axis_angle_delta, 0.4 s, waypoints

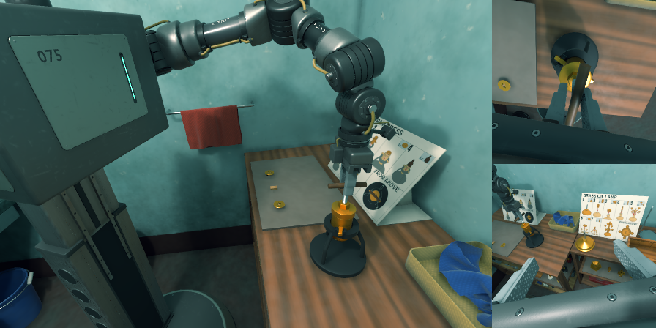R 488 -464 527, 62 63 -47, 74 -67 7, 110. L 605 177 242, 0 0 -100, 26 -96 0, 21. Base. Camera 533 -343 586, -30 83 -48, 95 30 -8

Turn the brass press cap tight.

right position: 0.0 0.0 0.0
left position: -0.6 -2.4 3.4
base: 0.0 0.0 0.0
